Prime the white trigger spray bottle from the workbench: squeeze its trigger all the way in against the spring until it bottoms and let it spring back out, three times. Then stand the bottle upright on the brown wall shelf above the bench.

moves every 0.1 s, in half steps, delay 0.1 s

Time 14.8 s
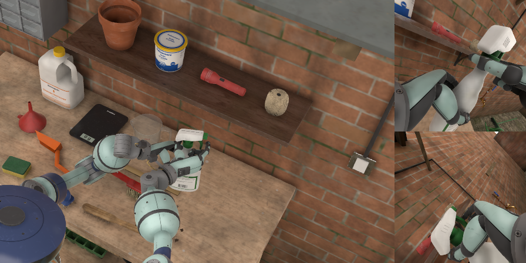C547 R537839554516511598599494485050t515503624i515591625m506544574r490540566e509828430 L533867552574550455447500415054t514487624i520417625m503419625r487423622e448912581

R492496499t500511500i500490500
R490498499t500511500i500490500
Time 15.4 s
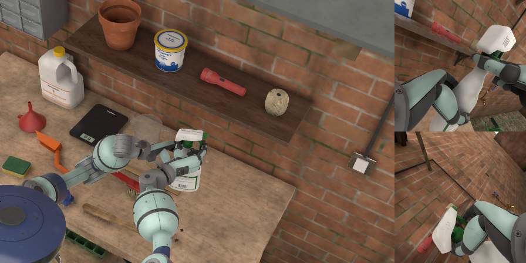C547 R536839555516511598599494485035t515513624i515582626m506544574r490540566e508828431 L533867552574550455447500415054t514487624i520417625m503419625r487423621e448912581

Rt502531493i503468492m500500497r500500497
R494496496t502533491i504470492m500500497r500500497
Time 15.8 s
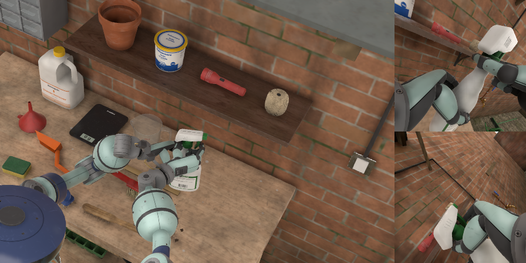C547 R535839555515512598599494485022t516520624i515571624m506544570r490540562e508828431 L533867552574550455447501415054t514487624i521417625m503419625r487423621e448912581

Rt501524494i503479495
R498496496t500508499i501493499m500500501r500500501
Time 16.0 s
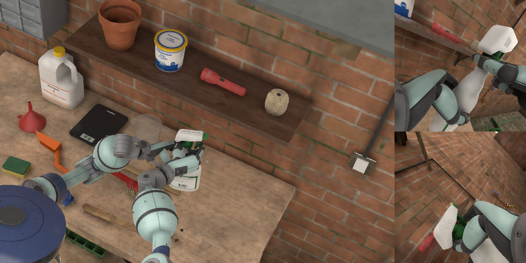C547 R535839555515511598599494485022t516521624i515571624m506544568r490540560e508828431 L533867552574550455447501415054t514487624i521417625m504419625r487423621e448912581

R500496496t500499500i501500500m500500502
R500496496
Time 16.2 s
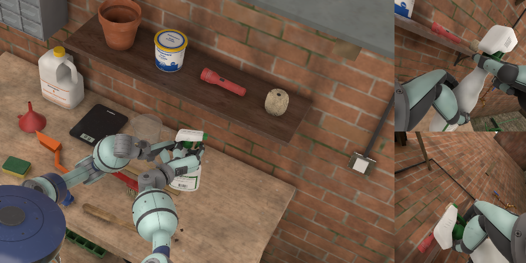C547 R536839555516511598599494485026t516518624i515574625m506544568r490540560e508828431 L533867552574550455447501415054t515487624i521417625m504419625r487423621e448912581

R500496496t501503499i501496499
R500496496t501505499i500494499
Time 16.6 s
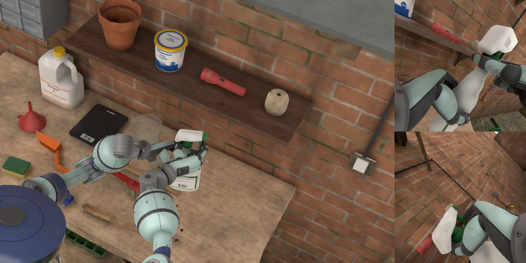C547 R537839555516511598599494485034t516512624i515579625m506544569r490540561e509828431 L533867552574550455447501415054t514487624i521417625m503419625r487423621e448912581

R498498496t500496501i500506501m500500503r500500503
Rt500493500i501510500m500500503r500500504
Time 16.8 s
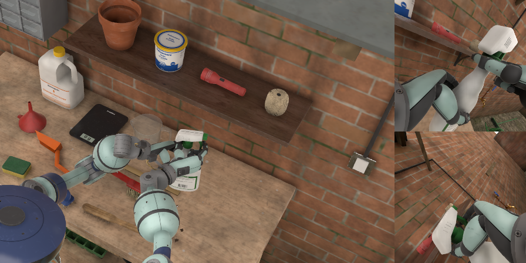C547 R537839554516511598599494485036t516511624i515580625m506544571r490540562e509828430 L533867552574550455447501415054t514487624i520417625m503419625r487423621e448912581

Rt499492500i500510500m500500502
R496498498t499496500i500504500m500500502
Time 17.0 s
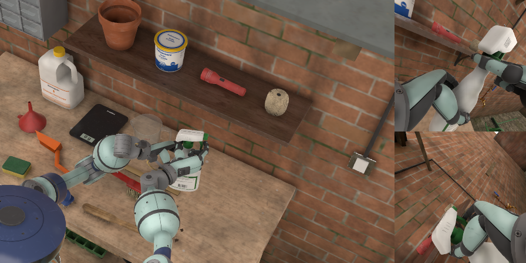C547 R537839554516511598599494485044t516506624i516587625m506544573r490540565e509828430 L533867552574551455447500415054t515487624i520417625m503419625r487423621e448912581

Rt499500500
R494498498t500504500i500497500r500500501
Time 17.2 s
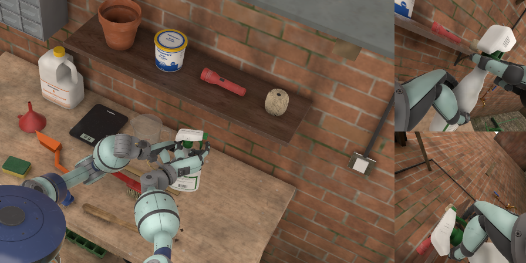C547 R537839554516511598599494485049t515503624i515590625m506543573r490540565e509828430 L533867552574550455447500415054t515487624i520417625m503419625r487423621e448912581

Rt500507500i500494500
R492496499t500509500i499492500
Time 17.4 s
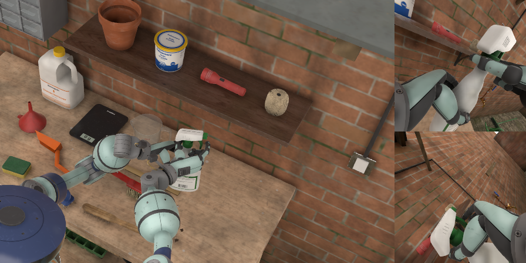C547 R537839554516511598599494485045t515506624i515588625m506544574r490540566e509828430 L533867552574550455447500415054t515487624i520417625m503419625r487423621e448912581

R490496499t500510500i500490500
R490498499t500511500i500489500
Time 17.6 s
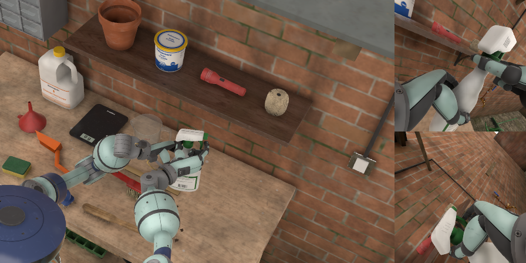C547 R537839555516511598599494485037t515511624i515582625m506544574r490540566e509828431 L533867552574550455447500415054t515487624i520417625m503419625r487423621e448912581

R490498499t501504500i501495500
R490498499t502516498i502483498m500500497r500500497
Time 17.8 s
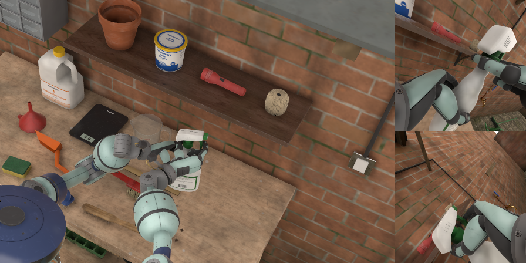C547 R537839555516511598599494485035t515512624i515581626m506544574r490540566e509828431 L533867552573550455447500415054t515487624i520417625m503419625r487423621e448912581

R490498499t502528494i503471493
R490498499t502531493i503468492m500500497r500500497
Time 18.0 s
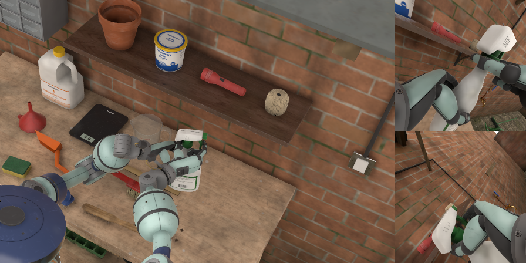C547 R536839555516511598599494485034t515513624i515580626m506544573r490540566e509828431 L533867552574550455447500415054t514487624i520417625m503419625r487423621e448912581

R492496497t502533491i504470491m500500497r500500497
Rt502532491i504473492m500500497r500500497
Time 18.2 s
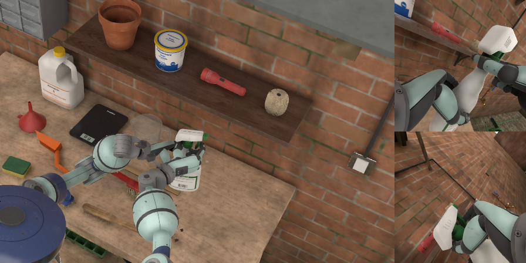C547 R535839555515512598599494485023t516520624i515571624m506544571r490540563e508828431 L533867552574550455447501415054t514487624i521417625m503419625r487423621e448912581

Rm500500497r500500497 Lt506468494m501514497r500504499
Rt501531491m500500497r500501497
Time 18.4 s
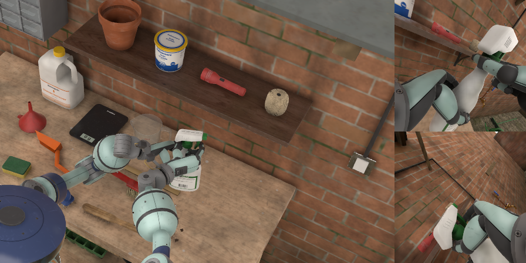C547 R535840555515512598599494485022t516521624i516570624m506544569r490540561e508828431 L533867552574550455447501415054t514487624i521417625m504419625r487423621e448912581

Rt500524494i502479494r500500498
R498494496t500508499i501492499m500500501r500500501
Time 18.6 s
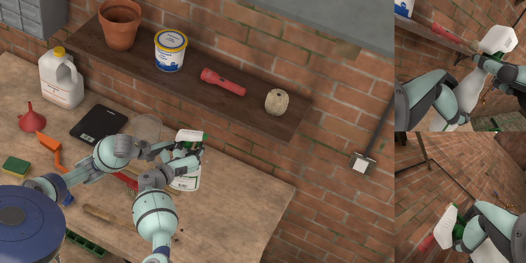C547 R535839555515511598599495485022t516521624i516571624m506544567r490541559e509828431 L533867552574550455447501415054t515487624i521417625m504419625r487423621e448912581

R500496496t500499500i501500500m500500502
R500496496i501500500
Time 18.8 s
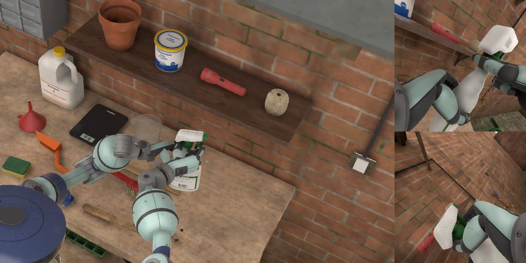C547 R536839555516511598599494485026t516518624i515573625m506544567r490540559e509828431 L533867552574550455447501415054t515487624i521417625m504419625r487423621e448912581

R500496496t501503499
Ri500494499
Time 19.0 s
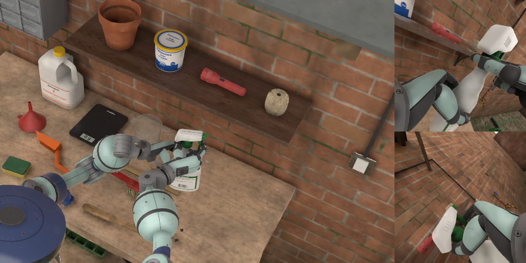C547 R536839555516511598599494485034t515513624i516578625m506544568r490541560e509828431 L533867552574550455447501415054t515488624i521417625m504419625r487423621e448912581

R498498498t502504500i501496500
R500498498t501501500i501500500m500500502r500500502
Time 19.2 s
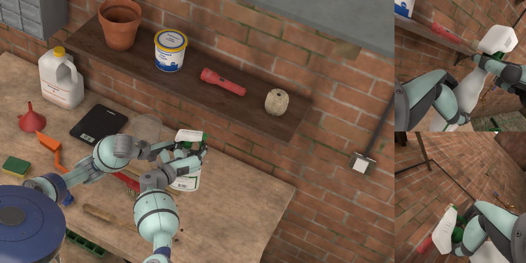C547 R537839555516511598599494485034t515512624i515579625m506544568r490541560e509828431 L533867552574550455447501415054t515488624i521417625m504419625r487423621e448912581

Rt501497500i500505500m500500504r500500504
R498496496t500493500i499510500m500500504r500500504
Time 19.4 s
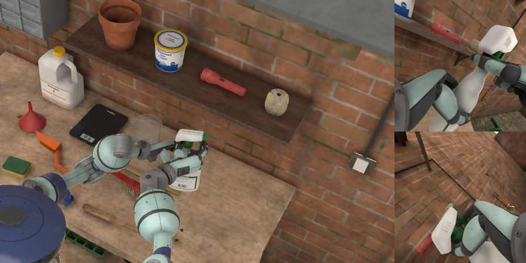C547 R537839555516511598599494485036t516511624i516580625m506544570r490540561e509828431 L533867553574550455447501415054t515487624i521417625m504419625r487423621e448912581

Rt500493500i499511500m500500503r500500503
Ri499505500m500500502r500500502
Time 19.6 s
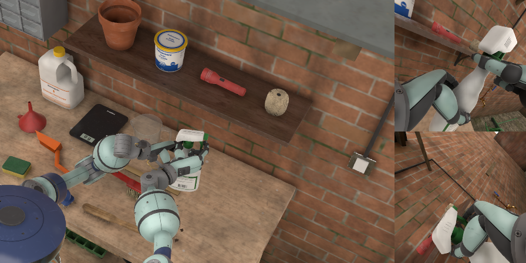C547 R537839555516511598599494485041t516509624i516584625m506544572r490540564e509828431 L533867553574551455447500415054t515487624i520417625m504419625r487423621e448912581

Rt499499500
Rt499505500i500497500m500500501
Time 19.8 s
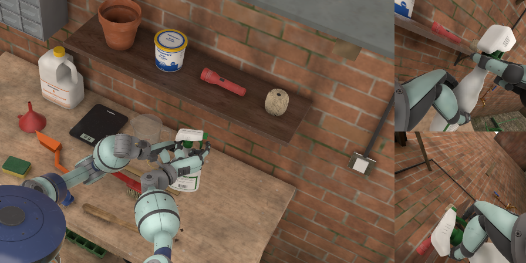C547 R537839554516511598599494485048t516504624i515590625m506543573r490540565e509828430 L533867552574551455447500415054t515487624i520417625m504419625r487424621e448912581

Rt499509500i500494500
R492498499t500511500i500491500
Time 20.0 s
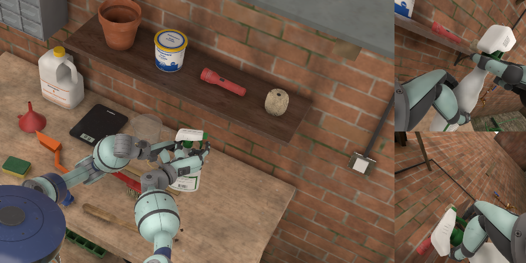C547 R537839555516511598599494485044t515507624i515588625m506543574r490540566e509828430 L533867552574550455447500415054t515487624i520417625m504419625r487424621e448912581

Rt500511500i500490500
R490498499t500498500i500489500
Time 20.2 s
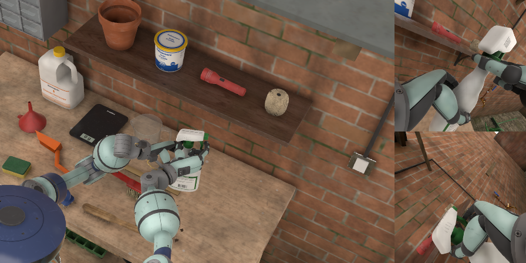C547 R537839555516511598599494485036t515513624i515583625m506543574r490540566e509828431 L533867552573551455447500415054t516487624i520417625m504419625r487424621e448912581

R490498499t500509499i501489499m500500499r500500499
R488498499t502523497i503478497m500500497r500500497
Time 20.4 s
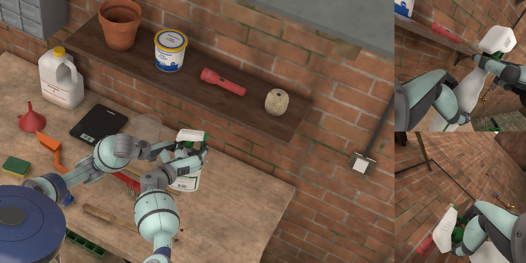C547 R537839555516511598599494485036t515512624i515581625m506543574r490540566e509828431 L533867552573551455447500415054t515487624i520417625m504419625r487424621e448912581

R488498497t503536492i503471493
R490496497m500500497r500500497
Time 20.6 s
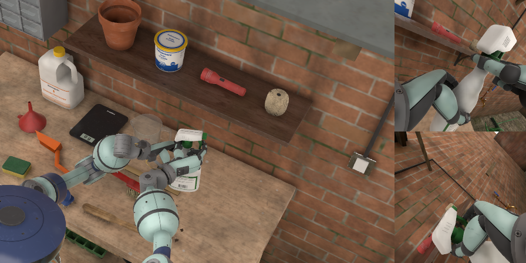C547 R536839555516512598599494485028t516517624i515575625m506544572r490541564e509828431 L533867552574550455447501415054t515487624i520417625m504419625r487424621e448912581

Rt501533490i504471491m500500497r500500497
Rm500500497
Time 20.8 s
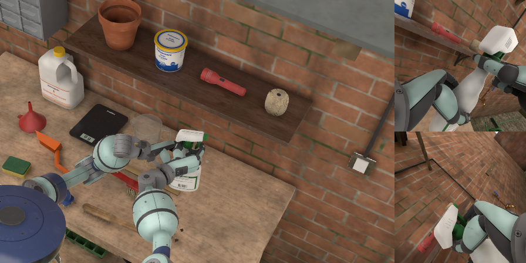C547 R535839555515512598599494485021t516522623i514572624m506544570r490541562e509828431 L533867552574550455447501415054t515487624i521417626m504419625r487423621e448912581

R496496496t501530491m500500497r500500497
Ri505472491m500500497
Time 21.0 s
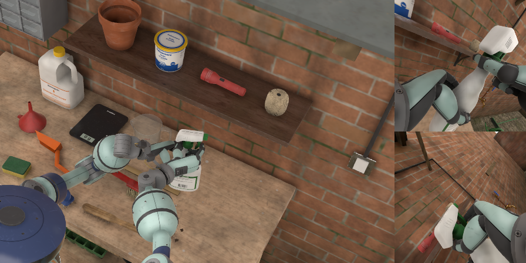C547 R535839555515512598599494485021t516522623i514572624m506544569r490541561e509828431 L533867552574550455447501415054t515487624i521417626m504419625r487423621e448912581

Rt501523494i504478494
R498496496t500508499i501492499m500500501r500500501
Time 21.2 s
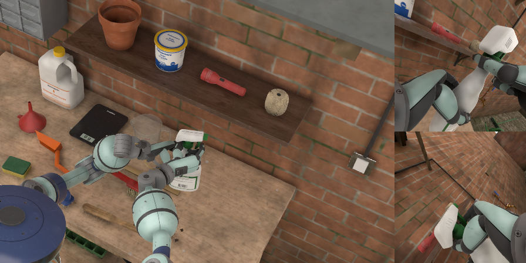C547 R535839555515511598599494485021t516522624i515572624m506544567r490541559e509828431 L533867552574550455447501415054t515487624i521417626m504419625r487423621e448912581

R500496496t499500500i499500500m500500502
R502496496t500500499i499500500
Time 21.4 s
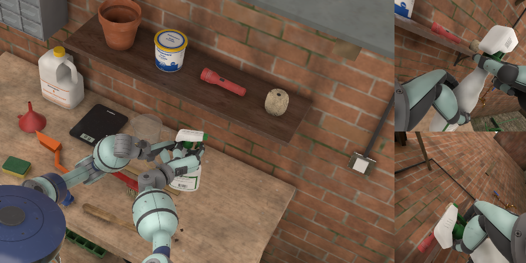C547 R535839555515511598599495485022t516521624i515572624m506544566r490541559e509828431 L533867552574550455447501415054t515487624i521417626m504419625r487423621e448912581

R500496496i500497499
R498498496t502505500i501495500
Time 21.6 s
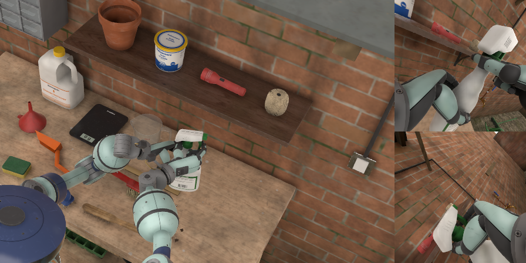C547 R536839555516511598599494485032t515515624i514579625m506544568r490541560e509828431 L533867552573551455447501415054t515487624i521417626m504419625r487423621e448912581

R498498496t502504500i501496500
R498498498t501500500i501500500m500500502r500500502
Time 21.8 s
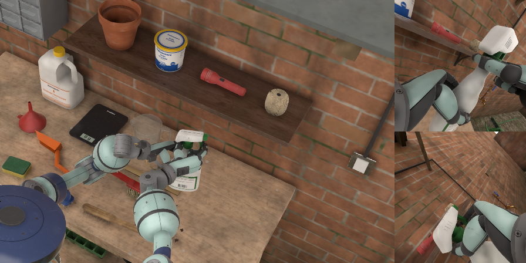C547 R537839555516511598599494485033t515514624i514580625m506544568r490541560e509828431 L533867552574551455447501415054t515488624i521417626m504419625r487423621e448912581

R500496498t500496500i501504500m500500504r500500504
Rt500492500i501509500m500500504r500500505
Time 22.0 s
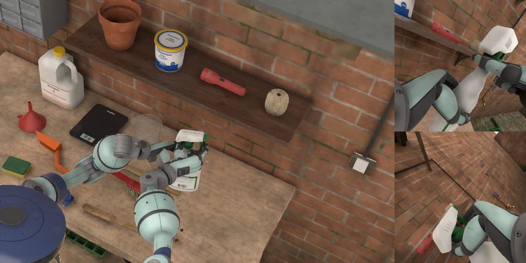C547 R537839555516511598599494485035t516513624i514580625m506544569r490541560e509828431 L533867552574551455447501415054t515487624i521417626m504419625r487423621e448912581

R496498496t500488500i501514500m500500503
Rt500489500i501509500m500500502r500500502
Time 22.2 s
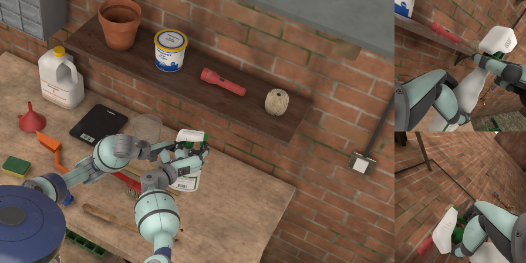C547 R537839555516511598599494485041t515509624i515585625m506543572r490540564e509828431 L533867552573551455447500415054t515487624i520417625m504420625r487424621e448912581

Rt500495500i500504500
Rm500500501
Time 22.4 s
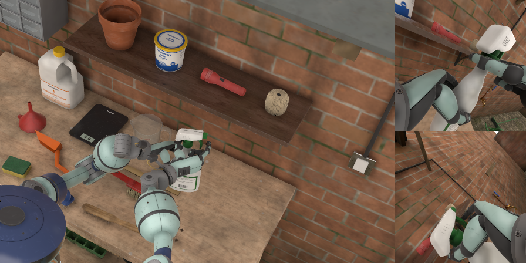C547 R537839554516511598599494485053t516501624i515593625m506543573r490540565e509828430 L533867553574551455447500415054t515487624i520417625m504420625r487424621e448912581

R494498494
R492498479i500499500
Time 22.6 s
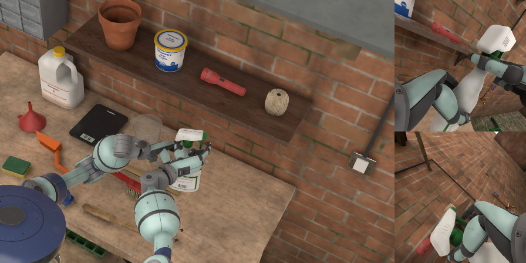C547 R537839554516511598599494485055t516499624i515594625m506543574r490540566e509828430 L533867552574550455447500415054t515487624i520417625m504420625r487424621e448912581

R489496459e510500471
R485496439
